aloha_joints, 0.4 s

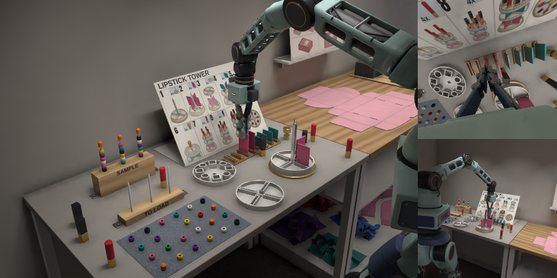R joints 20 63 -22 65 25 56 -20, 570 -333 828, 0 0 -100, -43 -90 0, 3. Torso joints 369. Base. Camera 148 854 1408, 38 -82 -43, -91 -41 -3
[0.351, 1.102, -0.391, 1.138, 0.428, 0.978, -0.343, 0.02, 0.369, 0.000, 0.000, 0.000]

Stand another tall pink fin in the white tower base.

[0.334, 0.954, -0.399, 1.325, 0.403, 0.972, -0.384, 0.00, 0.370, 0.000, 0.000, 0.000]
